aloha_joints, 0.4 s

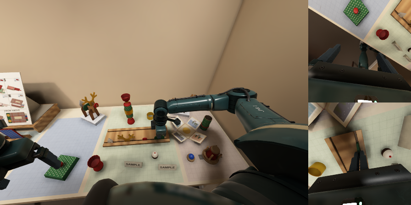R joints 70 49 -92 110 72 -78 -8, 404 -195 47, 0 1 -100, -95 33 0, 4. L joints 85 67 -78 130 -86 97 -116, 340 247 218, 0 0 -100, 0 -100 0, 110. Torso joints 421. Base. Head -24 39. Camera 108 -34 560, 71 -31 -63, -40 -92 0
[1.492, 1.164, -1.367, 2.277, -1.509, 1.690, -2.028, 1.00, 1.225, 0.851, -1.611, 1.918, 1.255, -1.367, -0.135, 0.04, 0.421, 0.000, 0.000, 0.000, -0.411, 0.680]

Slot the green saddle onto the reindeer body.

[1.492, 1.164, -1.367, 2.277, -1.509, 1.690, -2.028, 1.00, 1.283, 0.880, -1.570, 1.958, 1.322, -1.433, -0.178, 0.00, 0.421, 0.000, 0.000, 0.000, -0.410, 0.680]
